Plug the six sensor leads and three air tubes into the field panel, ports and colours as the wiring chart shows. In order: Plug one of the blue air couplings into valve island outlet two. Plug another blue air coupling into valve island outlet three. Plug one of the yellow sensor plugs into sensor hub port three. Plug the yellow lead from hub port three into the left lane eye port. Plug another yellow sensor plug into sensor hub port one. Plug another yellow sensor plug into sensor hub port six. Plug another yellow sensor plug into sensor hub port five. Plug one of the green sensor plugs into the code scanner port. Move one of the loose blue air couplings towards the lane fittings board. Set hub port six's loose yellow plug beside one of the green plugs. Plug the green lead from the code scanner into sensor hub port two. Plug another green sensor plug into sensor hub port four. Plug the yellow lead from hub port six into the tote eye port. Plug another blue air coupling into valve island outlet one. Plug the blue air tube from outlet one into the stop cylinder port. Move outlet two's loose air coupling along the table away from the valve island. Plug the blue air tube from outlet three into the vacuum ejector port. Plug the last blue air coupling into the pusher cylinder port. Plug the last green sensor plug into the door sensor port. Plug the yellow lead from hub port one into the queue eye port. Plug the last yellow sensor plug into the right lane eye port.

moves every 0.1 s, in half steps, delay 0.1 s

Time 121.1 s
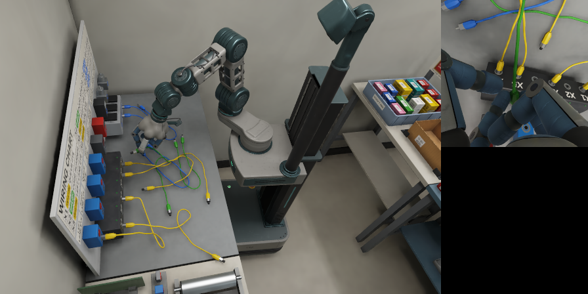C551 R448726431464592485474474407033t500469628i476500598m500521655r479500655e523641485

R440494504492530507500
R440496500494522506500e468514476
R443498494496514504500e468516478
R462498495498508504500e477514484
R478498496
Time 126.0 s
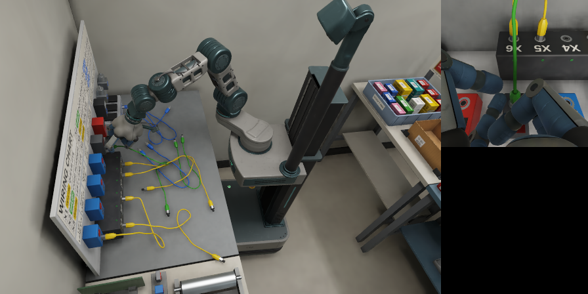C551 R425724430456590491452469418043t500469628i476500598m500530657r470500657e510646475

R580490498497524492500
R583506488497528490500
R585516482497532488500
R580526474499536488500
R576534469499536490500
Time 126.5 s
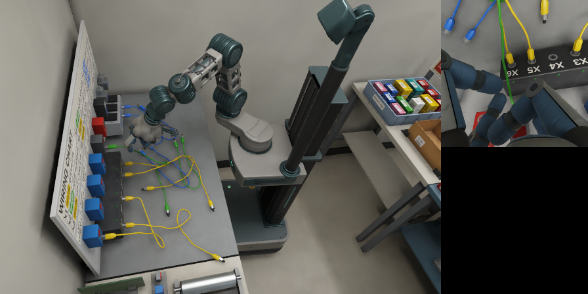C551 R446723429461592498432470433043t500469628i476500598m500530657r470500658e519642478

R568546465499534490500
R560554470499534490500
R552564474499536492500
R549570481500536494500
R545572485500534494500
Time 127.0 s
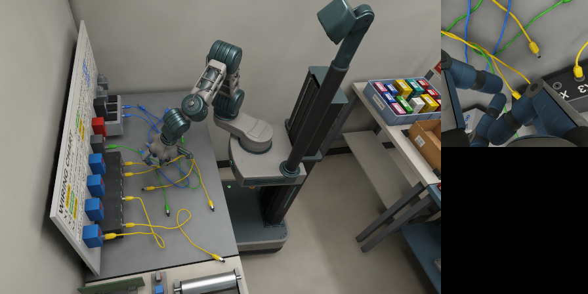C551 R465738421471595509410476463043t500469628i476500598m500530657r470500658e518645466

R541572487502532494500e493526458
R537566489502526494500
R532556494500522496500
R520536497500516498500
R512518497500508498500
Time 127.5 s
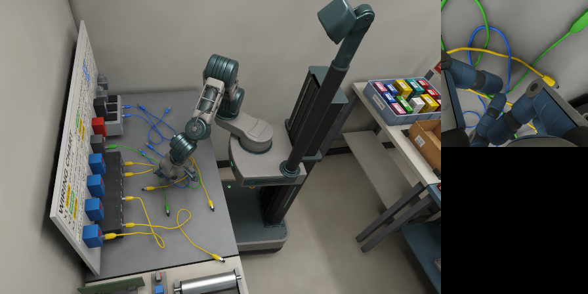C551 R475755418477596517403480486043t500469628i476500598m500530657r470500658e517650457

R504506500
hold
R500500500500500500500
hold
R500504500
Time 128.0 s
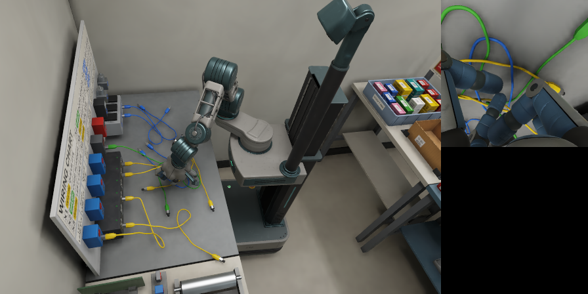C551 R476757418479596518403480489043t500469628i476500598m500530657r470500658e516651456

R495522508
R491542515
R493544513
R498534506
R500522502
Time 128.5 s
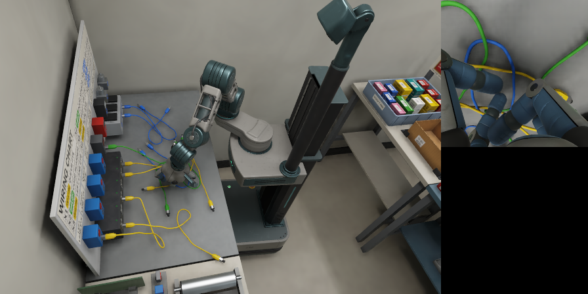C551 R475764420479596518403481489043t500469628i476500598m500530657r470500658e515653454

R500512502
hold
R500500500
hold
hold
Rm500495501r505500501
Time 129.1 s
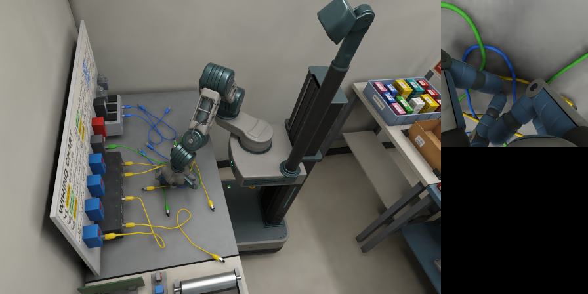C551 R475767420479596518403480489043t500469628i476500598m500530657r470500658e514654452

hold
Rm500495501r505500501
Rm500495501r505500501
Rm500495501r505500501
Rm500495500r505500500
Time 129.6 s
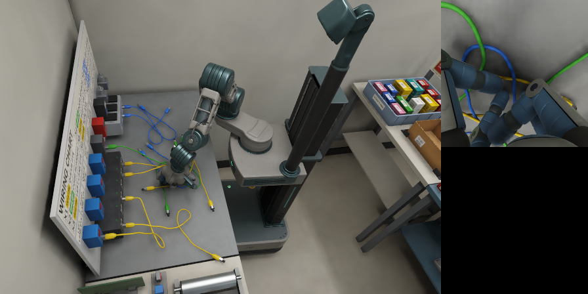C551 R475767420479596518403480489036t500469628i476500598m500524659r476500659e514654452

Rm500495500r505500500
Rm500494500r505500500
Rm500494500r505500500
Rm500493499r505500500
Rm500491497r506500499
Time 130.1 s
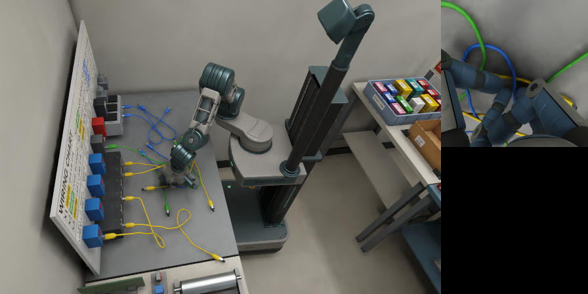C551 R475767421479596518403480489028t500469628i476500598m500516659r481500660e514654452

Rm500491497r507500499
Rm500494498
hold
R500502498m500496498
hold
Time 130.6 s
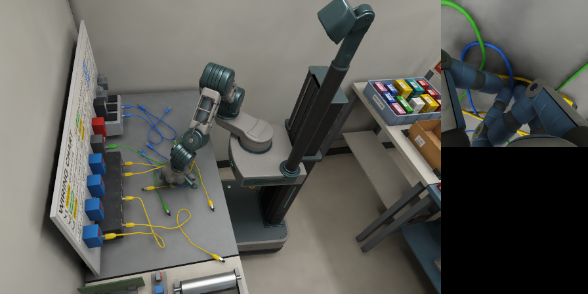C551 R475767421479596518403480489023t500469628i476500598m500511658r483500661e514654452

R500500498
R502498498
R504494498
R508486495
R511480491
R509486491
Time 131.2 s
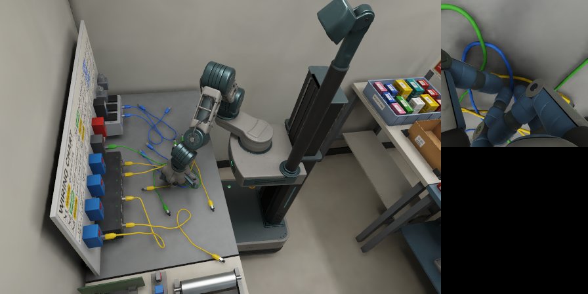C551 R476765420479596518403480489023t500469628i476500598m500511658r484500661e515653453

hold
hold
hold
R517496489500498500500
R532494476500494500500
R540492471500488498500
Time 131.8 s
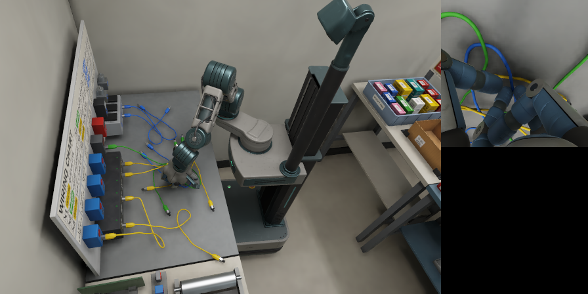C551 R478763418479596518403481489023t500469628i476500598m500511658r484500661e516652453

R538494473498482498500
R538494475498476498500
R538492475498470496500
R539492477500466496500
R539492479500464498500
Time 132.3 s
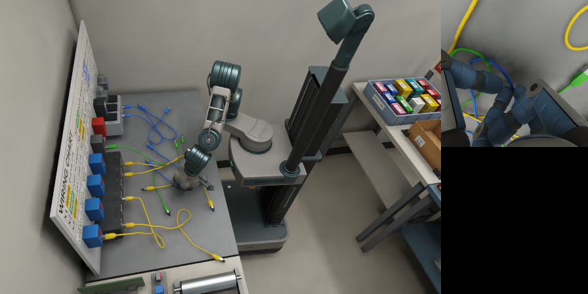C551 R489761410477597512406482471023t500469628i476500598m500511658r484500661e521650453

R539494479498464498500
R539496479498464498500
R539496479500466500500
R539498481500466500500
R539500481500464500500
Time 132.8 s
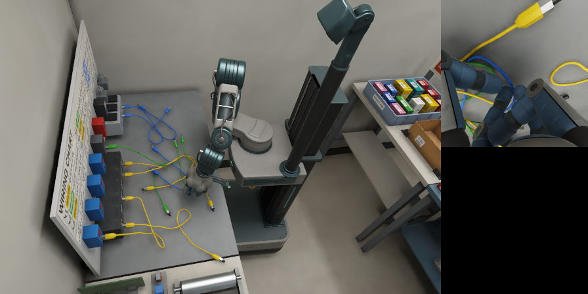C551 R500760404476597503423482439023t500469628i476500598m500511658r484500661e526648454

R539500483500464500500
R539500481498464502500
R537502481498466502500
R535508484500468502500
R531518486500472502500
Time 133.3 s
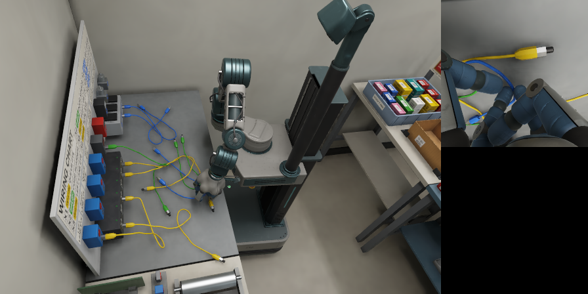C551 R510760399475597495445481419023t500469628i476500598m500511658r484500661e528647454

R522524494500478502500
R510526499500486502500
R502518502500492502500
hold
hold
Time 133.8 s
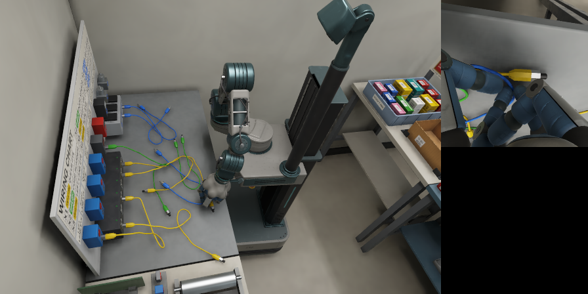C551 R514765398474596491461481410023t500469628i476500598m500511658r484500661e530648450

hold
hold
hold
hold
hold
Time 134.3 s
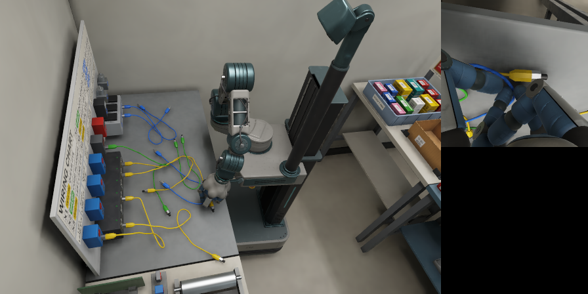C551 R514765398474596490461480410023t500469628i476500598m500511658r484500661e530648450

hold
hold
Rm500505500r495500500
hold
Rm500505500r495500500
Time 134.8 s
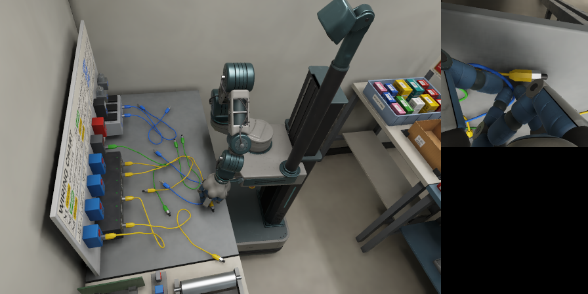C551 R514765398474596490461480410025t500469628i476500598m500513658r481500661e530648450

Rm500505500r495500500
Rm500505500r495500500
Rm500505500r495500500
Rm500505500r495500499
Rm500505499r495500499
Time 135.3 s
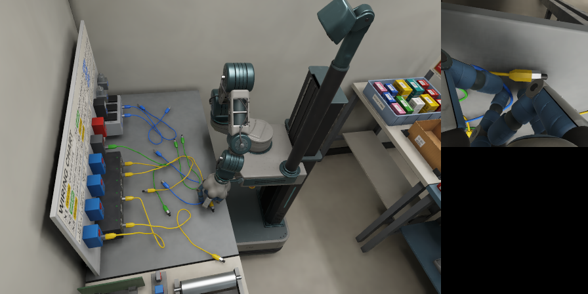C551 R514765398474596490461480410032t500469628i476500598m500520658r475500661e530648450

Rm500505499r495500499
Rm500505499r495500499
Rm500506500r498500499
Rr500500498
Rr502500498
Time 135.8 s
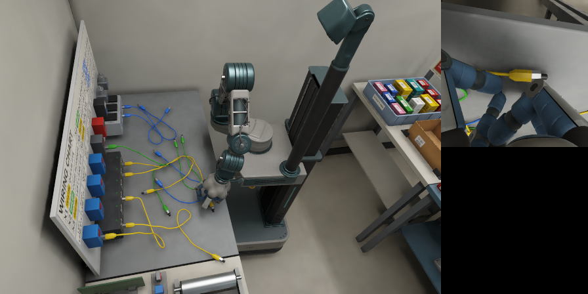C551 R514765398474596490461480410041t500469628i476500598m500528657r468500659e530648450

R498496500500502500500r501500499
R486482501500510498500m500501500
R472466502500520498500
R456450503502536500500
R444440504504550500500
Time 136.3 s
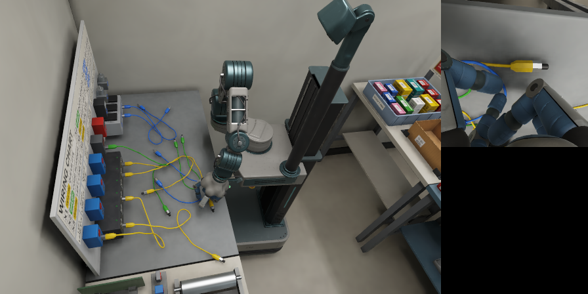C551 R511762398474596492454481413043t500469628i476500598m500530657r470500658e529647452

R434438503506560502500
R428444507506566504500
R429462517507568508500
R428482529507568510500
R426508533505566514500
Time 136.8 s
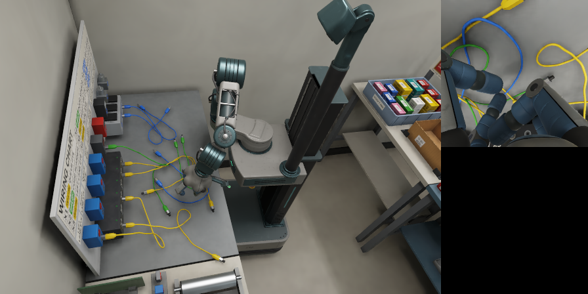C551 R494747401473596511416482449043t500469628i476500598m500531657r470500658e523647452

R428530529505560516500
R439540522505550514500
R453538513503538512500
R470526506503526510500
R486512503502516506500
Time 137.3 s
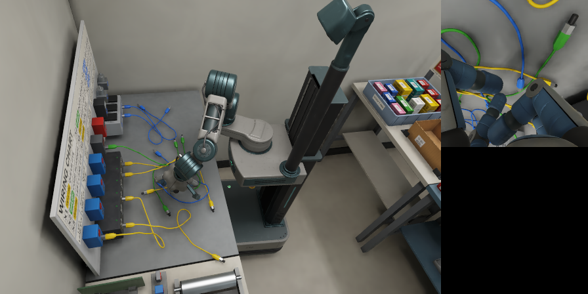C551 R477753408474592529404473496043t500469628i476500598m500531657r470500658e516653441

R496504500500506504500
hold
hold
R500500500500500500500
R498502502
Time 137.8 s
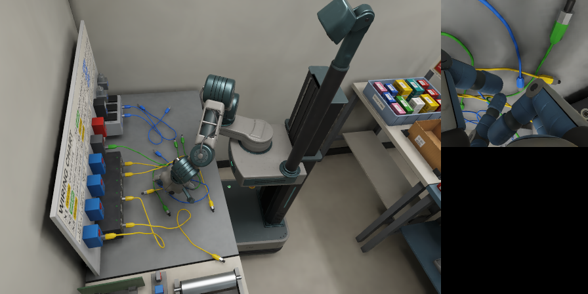C551 R475755408473591532405470503043t500469628i476500598m500531657r470500658e515655439

R490512507500498500500
R483522513500496500500
R477526518500494500500
R477526518
R477526516498498500500
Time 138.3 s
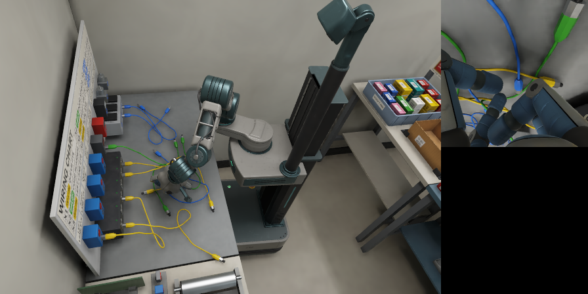C551 R470761412472591532404470500043t500469628i476500598m500531657r470500658e513657439

R479528514498498500500
R487530511
R494530504
R496522500
R496512498
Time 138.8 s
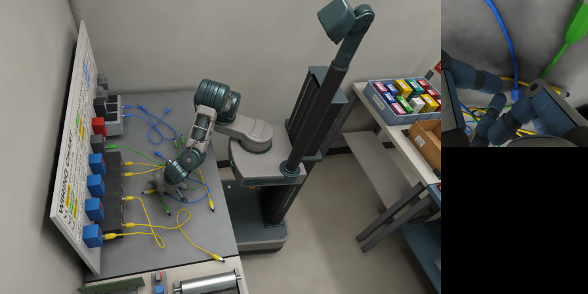C551 R467768414472591531404470500043t500469628i476500598m500531657r470500658e511659438

R498504498
R500502498
hold
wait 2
Rm500495501r505500501
Rm500491498r508500499
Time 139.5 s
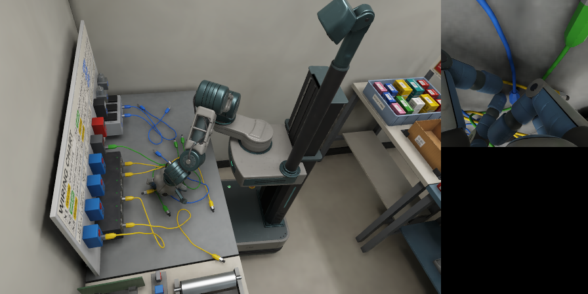C551 R466769414471591531405470500043t500469628i476500598m500531657r470500658e510660437

Rm500488495r512500495
Rm500488495r512500495
Rm500488495r512500495
Rm500488495r512500494
Rr512500494
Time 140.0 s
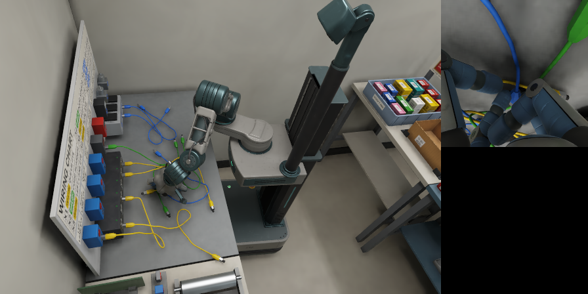C551 R466768413471591530405470500037t500469628i476500598m500524655r481500655e510660437

Rr512500494
Rr512500494
hold
Rr510500494
hold
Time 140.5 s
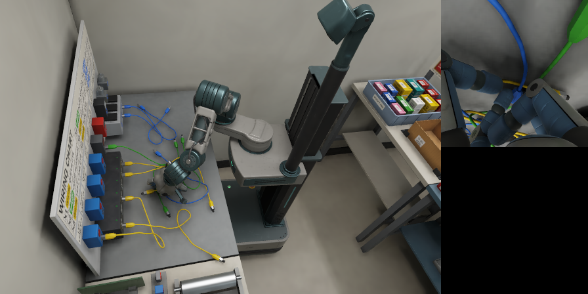C551 R466768413471591530405470500037t500469628i476500598m500525656r485500653e510660437

hold
hold
hold
hold
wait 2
Rm500506499r495500499
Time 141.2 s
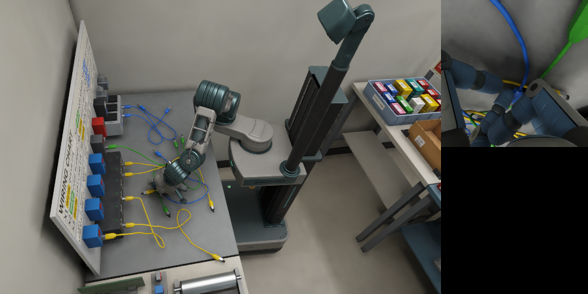C551 R466768413471591530405470500037t500469628i476500598m500525656r486500652e510660437

Rm500505499
Rm500505499r495500499
Rm500506500r495500499
Rm500503501r493500501
Rm500500502r488500504
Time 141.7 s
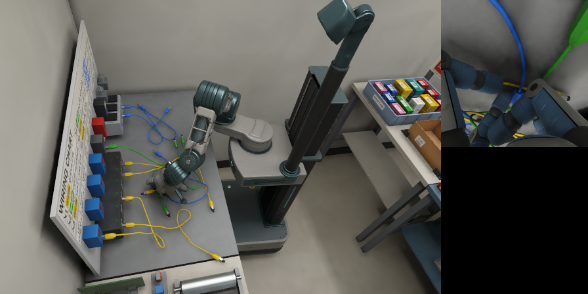C551 R467769413472591531405470499043t500469628i476500598m500531655r480500651e510660437

Rm500498502r493500504
Rr497500503
Rm500499501r498500502
Rr498500502
hold
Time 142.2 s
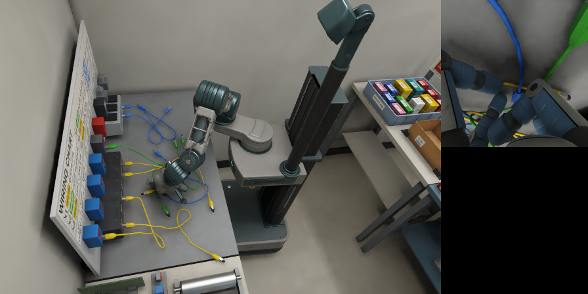C551 R466769413471591530405470499044t500469628i476500598m500531657r470500656e510660437

hold
R502502496
R501502492502500500500
R501502490
R499502490
hold
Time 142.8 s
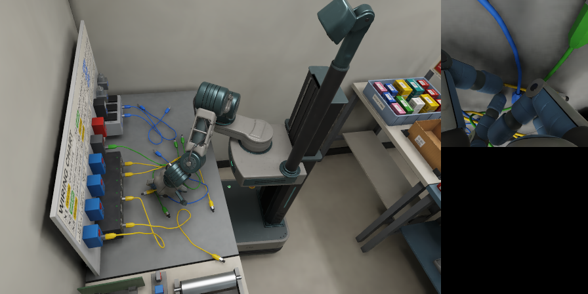C551 R467769412471590532405470499044t500469628i476500598m500532658r469500657e510661435

Rr500500501
hold
hold
hold
hold
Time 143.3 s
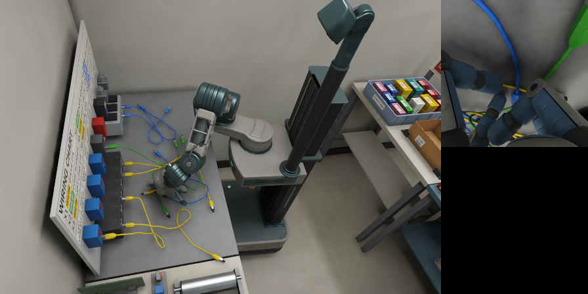C551 R467769412471590532405470500044t500469628i476500598m500531657r469500658e510661435

R496500498500506498500
R490500501498510498500
hold
hold
hold
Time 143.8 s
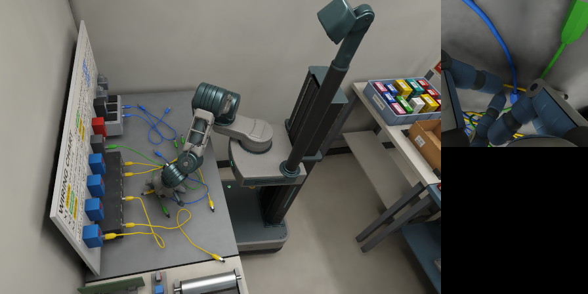C551 R466768412473591532405470504042t500469628i476500598m500529657r469500658e509661435

hold
hold
hold
hold
Rm500495501r505500501
Rm500492499r508500499
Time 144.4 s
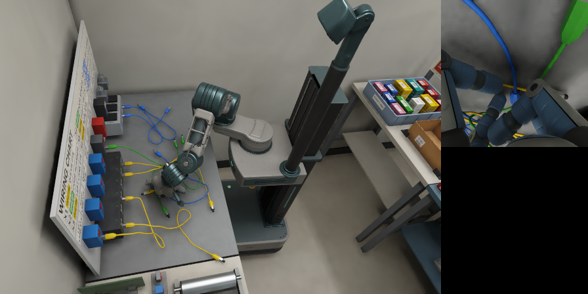C551 R466768412473591532405470504041t500469628i476500598m500529657r470500658e509661435

Rm500488495r512500495
Rm500488495r512500495
Rm500488495r512500495
Rm500488494r512500494
Rr512500494
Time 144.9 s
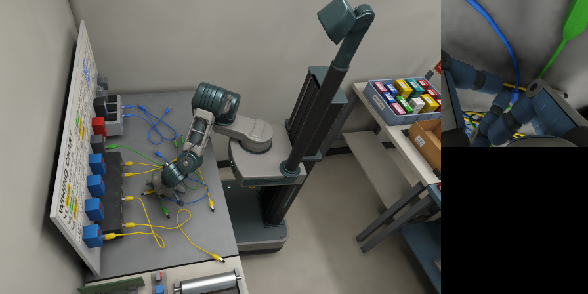C551 R465768412473591532405470504036t500469628i476500598m500524656r481500654e509661435

hold
Rm500488495r510500495
hold
hold
R514486501
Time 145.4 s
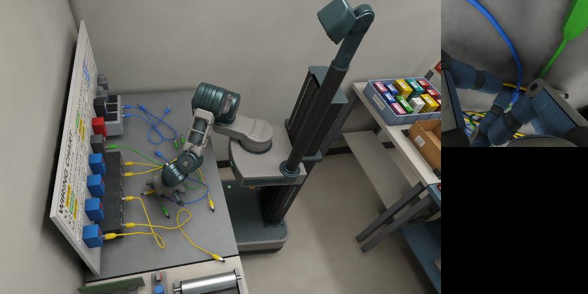C551 R465768412473591532405470504036t500469628i476500598m500524655r482500654e509661435

R530468506
R547456513500500498500
R559452516500498498500
R555454512500492496500
R545454509501486492500
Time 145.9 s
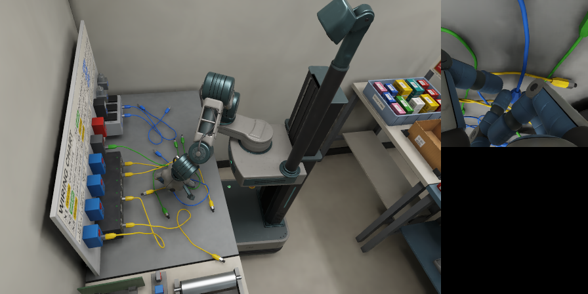C551 R476759414473591531404471502036t500469628i476500598m500523655r482500654e515654441

R532452500501480490500
R526450492499474488500
R519450487499468486500
R515452483499466486500
R510454477497466488500
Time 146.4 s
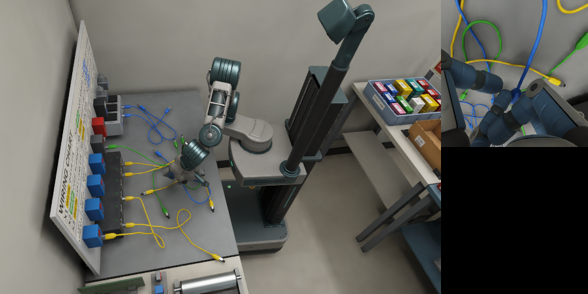C551 R484746413476594524404481479036t500469628i476500598m500523655r482500654e520647452

R508454473497464488500
R508458471497464490500
R508462467497464490500
R508464465497464490500
R507466463495464492500
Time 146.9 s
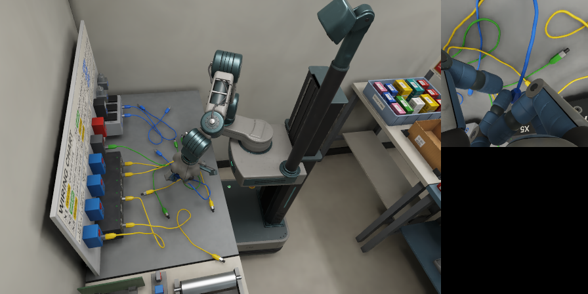C551 R487734405480597514415489449036t500469628i476500598m500523655r482500654e521644457

R505470462495464492500
R503474460495464492500
R499480458496464494500
R493486458494464494500
R485502461494462494500
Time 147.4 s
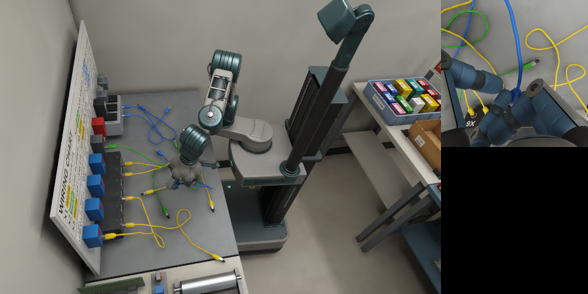C551 R487727394483599503437492423036t500469628i476500598m500523655r482500654e520643457

R476518468494462496500
R472530472494464498500
R474534476492464499500
R488532473492462499500
R504526472492464499500e492514497
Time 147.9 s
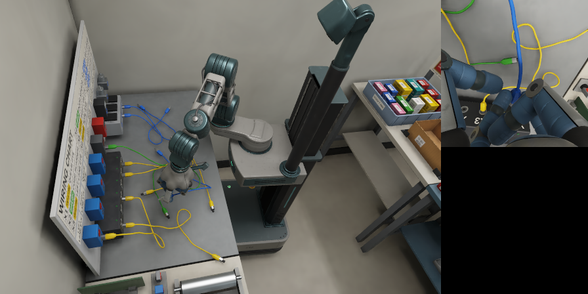C551 R482733385487599492467488406036t500469628i476500598m500523655r482500654e516645453

R522510472492464501500
R535496478490464501500
R543490481490462501500
R543492481492462503500
R541496477492464503500
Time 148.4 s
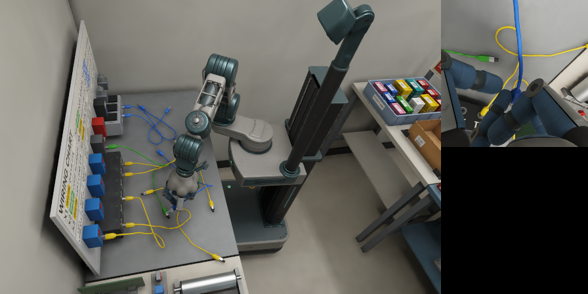C551 R489734378491598481501481402036t500469628i476500598m500523655r482500654e516646454

R538506473490464503500
R528518470490464505500
R520528469490464505500
R514536467490464505500
R508540469490464507500
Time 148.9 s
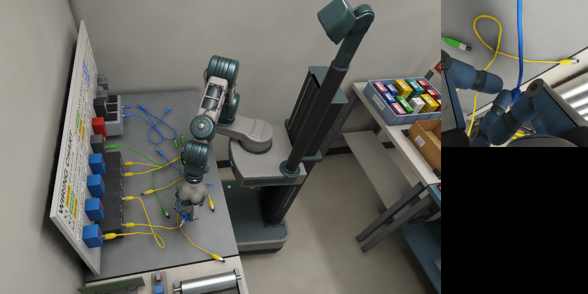C551 R498739370495596471535474410036t500469628i476500598m500523655r482500654e517646453

R504542470489464509500
R502544470489466509500
R498546472488468507500
R496548476490472507500
R492554478492480507500
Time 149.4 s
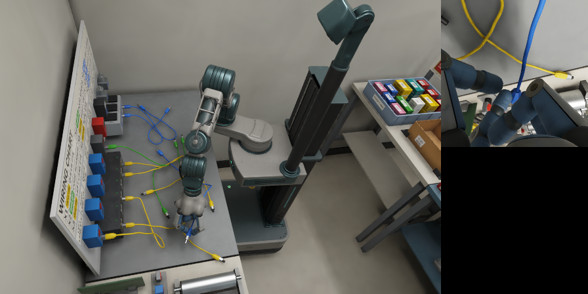C551 R498752361500592461566470431036t500469628i476500598m500523655r482500654e514652444

R488558479494486504500
R488560479496492502500
R488558479
R493542484
R495522490
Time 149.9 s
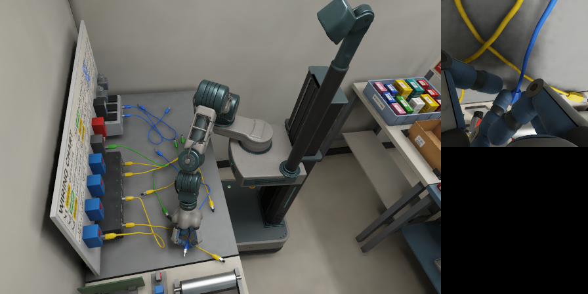C551 R496766355501591459571470436036t500469628i476500598m500523655r482500654e510659435

R500508498
hold
hold
hold
Rm500505499r495500499
hold
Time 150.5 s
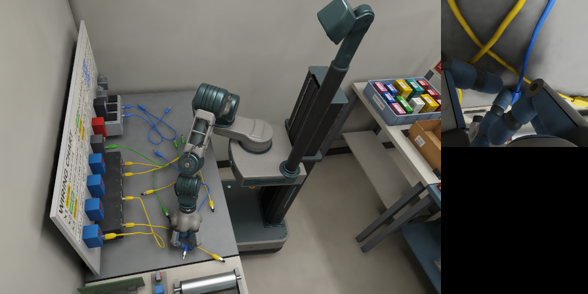C551 R496768355501591458571470436036t500469628i476500598m500523655r482500654e509660433

Rm500505499r495500499
Rm500506500r495500499
Rm500503502r491500502
Rr492500504
Rm500499502r497500503
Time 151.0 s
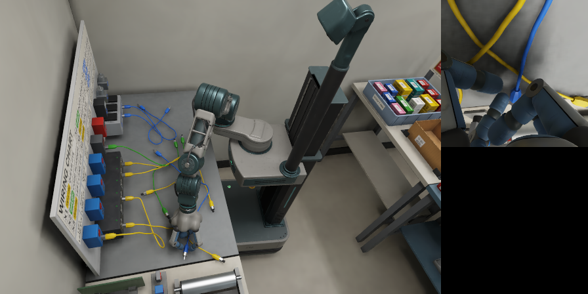C551 R496768355501591458571470436043t500469628i476500598m500531655r474500653e509660433

Rm500499501r499500502
Rr500500502
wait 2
R504474504500504500500
R509448511502508500500e516474535
R516428527504516500500e527464548
